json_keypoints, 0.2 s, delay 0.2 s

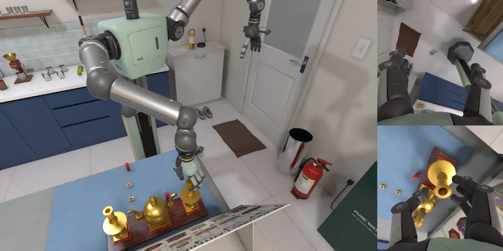R 646 -259 230, 0 0 -100, 99 14 0, 56, tips 0 -32 145, 23 32 146, 0 42 147, -23 30 147. L 455 472 516, 0 0 -100, 0 -100 0, 126, tips 0 76 145, 23 -74 147, 0 -74 147, -23 -74 147. Base. Camera 990 -592 906, -55 55 -63, 73 68 -3
{"right": {"points": [646.0, -259.3, 349.5, 608.3, -264.8, 229.5, 683.6, -254.1, 229.5], "thumb": [0.0, -32.3, 144.6], "index": [23.0, 31.8, 146.2], "middle": [0.0, 41.5, 146.7], "ring": [-23.0, 30.1, 146.6]}, "left": {"points": [455.7, 472.2, 636.4, 455.5, 398.9, 516.6, 455.5, 545.0, 516.3], "thumb": [0.0, 75.7, 144.9], "index": [23.0, -74.1, 146.5], "middle": [0.0, -74.1, 146.5], "ring": [-23.0, -74.1, 146.5]}, "base": [0.0, 0.0, 0.000]}

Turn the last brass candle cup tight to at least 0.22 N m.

{"right": {"points": [648.7, -263.4, 349.3, 629.1, -294.2, 229.5, 668.0, -233.3, 229.2], "thumb": [0.0, -32.7, 144.6], "index": [23.0, 31.9, 146.0], "middle": [0.0, 37.0, 146.7], "ring": [-23.0, 30.4, 146.7]}, "left": {"points": [455.6, 471.9, 636.8, 455.4, 398.8, 516.8, 455.4, 544.9, 516.8]}, "base": [0.0, 0.1, 0.000]}
